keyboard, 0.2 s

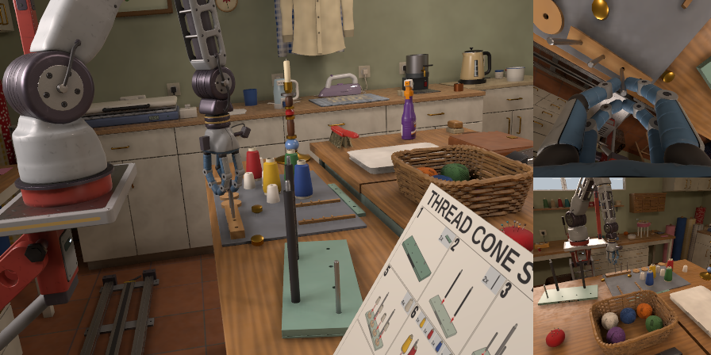R -128 340 1148, 0 100 0, 68 0 -74, 3, tips 18 -8 146, 18 11 147, -18 6 146, -18 -6 146. Base. Camera 458, -2 27 96, 100 8 0

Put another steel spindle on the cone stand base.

> d4 r45 s2 x3 middle 0 -1 0
